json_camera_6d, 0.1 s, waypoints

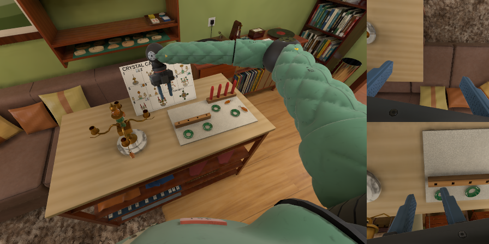R -90 -143 790, 17 81 57, 86 -40 31, 40. L -713 -115 316, 3 63 77, -99 15 -8, 110. Base. Head -9 50. Camera 706, -3 -63 -78
{"right": {"position": [-0.090, -0.143, 0.790], "rotation": [-0.478, -0.434, 0.763, 0.861, -0.403, 0.311], "gripper": 0.040}, "left": {"position": [-0.713, -0.115, 0.316], "rotation": [0.164, 0.761, -0.627, -0.986, 0.148, -0.078], "gripper": 0.110}, "base": [0.000, 0.000, 0.000], "head": [-0.163, 0.875]}

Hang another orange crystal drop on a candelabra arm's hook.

{"right": {"position": [-0.010, -0.140, 0.805], "rotation": [-0.456, -0.430, 0.779, 0.871, -0.395, 0.293], "gripper": 0.040}, "left": {"position": [-0.714, -0.114, 0.314], "rotation": [0.169, 0.757, -0.631, -0.985, 0.149, -0.085], "gripper": 0.110}, "base": [0.000, 0.000, 0.000], "head": [-0.156, 0.874]}
